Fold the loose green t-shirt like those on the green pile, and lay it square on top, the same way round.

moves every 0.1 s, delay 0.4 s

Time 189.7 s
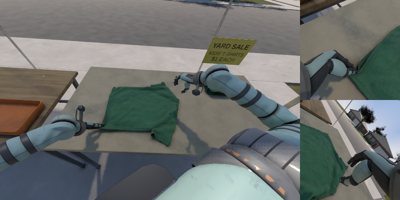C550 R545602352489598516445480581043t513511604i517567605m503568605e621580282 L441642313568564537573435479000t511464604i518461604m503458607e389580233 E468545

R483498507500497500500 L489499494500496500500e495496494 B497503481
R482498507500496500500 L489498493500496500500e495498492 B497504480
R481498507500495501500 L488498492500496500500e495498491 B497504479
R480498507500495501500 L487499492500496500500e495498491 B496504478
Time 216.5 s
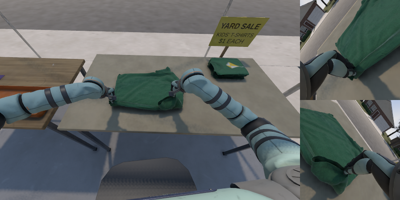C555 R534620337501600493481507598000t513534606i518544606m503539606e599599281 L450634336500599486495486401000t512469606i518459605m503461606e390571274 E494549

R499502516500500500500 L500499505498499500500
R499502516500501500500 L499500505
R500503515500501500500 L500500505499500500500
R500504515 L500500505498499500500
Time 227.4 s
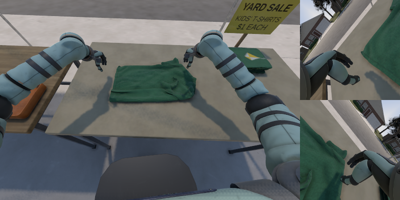C559 R555609370500600499492501600037t513515604i518564605m503564605e598584288 L440609362500600500490500400037t513486604i518436605m503436605e397569276 E494549

R493497521 L518497516500497500500
R493498522501501500500 L517497516
R493498519 L515498514501498501500
R496498509501501499500 L509498507
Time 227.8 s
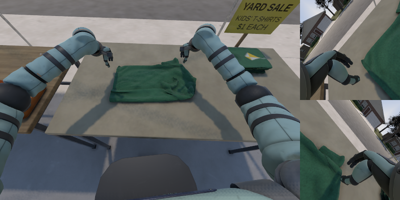C559 R551609381500600499494501600037t513515604i518564605m503564605e589580294 L448609369500600500494500400037t513486604i518436605m503436605e407569282 E494549

hold
R500497498
hold
hold
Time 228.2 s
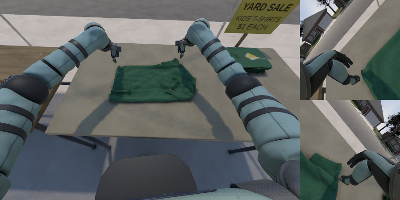C559 R548608390499600499496501600037t513515604i518564605m503564605e579575300 L455608377500600499498499400037t513486604i518436605m503436605e418567288 E494549

hold
R499504498e495507502 L500504499e505510501
R499513498499500500500e493521503 L500513499499500499500e506527502
R500521499e493533504 L500521499e504540504
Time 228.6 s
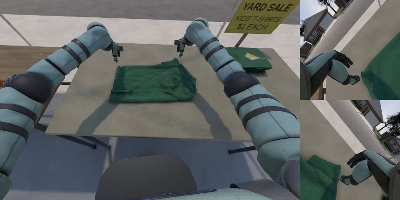C559 R548608391500600500497500600037t513515604i518564605m503564605e578575300 L456608377500600500498500400037t513486604i518436605m503436605e419567289 E494549

R500522500e495538504 L499522500e502543504
R500514500e496535504 L500515500e502539504
R500504498501500500500e494524503 L500504498501500501500e505528503
R500495497e494510501 L500495497e506513501
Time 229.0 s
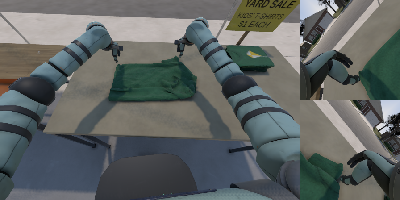C560 R548609389500600499497501600037t513515604i518564605m503564605e577575299 L457609376500600499498499400037t513486604i518436605m503436605e420569287 E494549

R500493496501500500500e495499500 L500494496501500500500e506502500
hold
hold
L500501500
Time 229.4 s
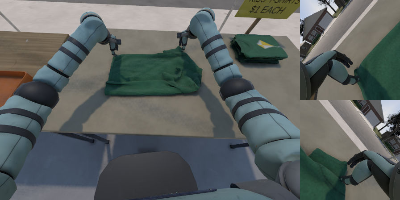C563 R549605383500600499497501600037t513515604i518564605m503564605e577581293 L457605370500600500498500400037t513486604i518436605m503436605e421575282 E494549

R499501503 L501500501
R498501508 L502501501
R497501512 L503501501
R496502514 L504501502
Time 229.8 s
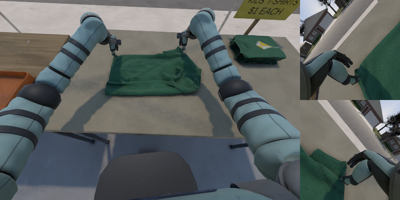C563 R549605384500600500497500600037t513515604i518564605m503564605e576582294 L457605370500600500498500400037t513486604i518436605m503436605e422577283 E494549

R496502514 L504502502
R496502513 L504503502
R497502510 L503503502
R498503504 L501503500
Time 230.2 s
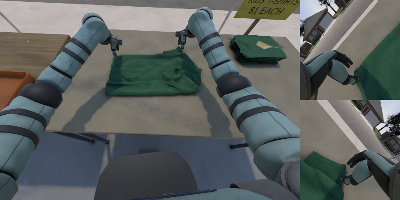C563 R548606388500600500497500600037t513515604i518564605m503564605e573579296 L458606371500600500498500400037t513486604i518436605m503436605e423577283 E494549

R499504499 L500504499
R500504497 L500505498
R500504497 L500504498
R500504498 L500504498
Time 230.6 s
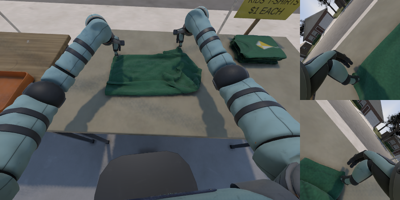C563 R547608394500600499497501600037t513515604i518564605m503564605e567572299 L460608373500600500498500400037t513486604i518436605m503436605e426576284 E494549

R500503498 L500503498
L500501499
hold
R500498497
